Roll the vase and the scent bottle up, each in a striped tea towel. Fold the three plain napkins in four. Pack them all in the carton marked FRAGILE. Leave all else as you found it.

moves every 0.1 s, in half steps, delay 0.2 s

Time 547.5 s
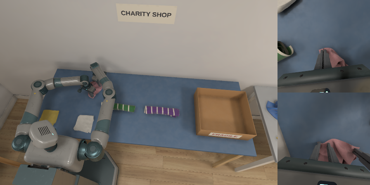C557 R400858503499600499464498407018e442789428 L385858468500600501411500546002e305779441

hold
R502506499500500497495
hold
hold
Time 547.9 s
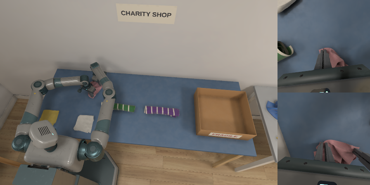C557 R401858503498600499464498407002e441789428 L385858468500600501411500546002e305779441

R500508497
hold
R500506497
hold
hold
R500508497
hold
hold
R500506497
hold
hold
R500508497
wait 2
R500506497
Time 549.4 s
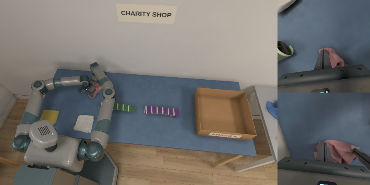C557 R400858503499600499464499407002e441789428 L385858468500600500411500546002e305779441

hold
hold
R500508497
hold
hold
R500506497
hold
hold
R500508497
hold
hold
R500506497
hold
hold
R500508497
hold
hold
R500506497
hold
hold
R500508497
hold
hold
R500506497
hold
hold
R500508497
hold
R500506497
hold
hold
R500508497
hold
hold
R500506497
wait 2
R502500499500502500500 L500498497
R502490499 L499488496
R503476500 L497474492
R503462500502502499500 L493462490
R503452500503504498500 L490454487
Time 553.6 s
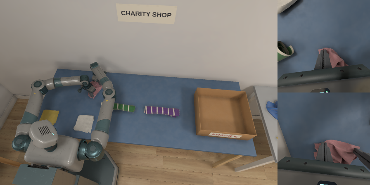C557 R401857503499600499463498407002e441788428 L385856468500600500411500546002e305778441

R502450499 L490450487500502500500
R502450499502506499500 L488450487500504500500
R500452497503506500500 L485452486501506502500
R500454497504508499500 L482454486503506500500
